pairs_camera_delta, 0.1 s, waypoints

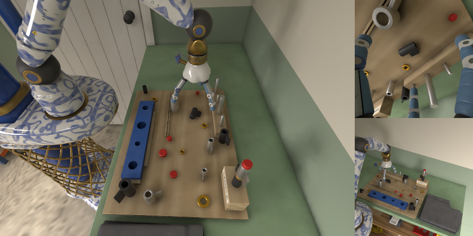R 68 -81 656, 5 64 76, 98 -19 10, 142, tips 0 -82 147, 70 40 147, -71 41 147. Base. Camera 1402, -4 -65 -76

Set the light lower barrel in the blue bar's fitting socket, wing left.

position x=+0 y=+3 z=+3 rotation rx=+0.4 ry=-0.2 rz=+0.2 grip=-15 thumb thumb_x=+0 thumb_y=+13 thumb_z=+0 index index_x=-8 index_y=-5 index_z=+0 middle middle_x=+9 middle_y=-6 middle_z=+0 | base forward=-1 left=+0 turn_left=+0.0
